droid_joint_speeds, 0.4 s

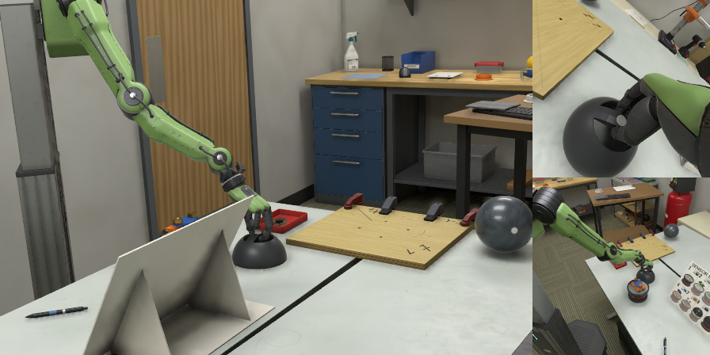R joints 19 27 35 -29 46, 476 -510 811, 0 0 -100, 65 -76 0, 18, tips 15 30 124, 23 63 125, 5 63 125, -10 42 56. Torso joints 904. Base. Camera 133 -2298 1446, 20 95 -25, 97 -22 -5

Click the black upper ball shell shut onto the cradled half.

[-0.48, 0.12, 1.12, -0.68, 0.26, 0.97, 0.000, 0.000, 0.000, 0.000, 0.000, 0.000, 0.000, 0.000, 0.000, 0.000, 0.000, 0.000, 0.000, 0.000, 0.000, 0.000]
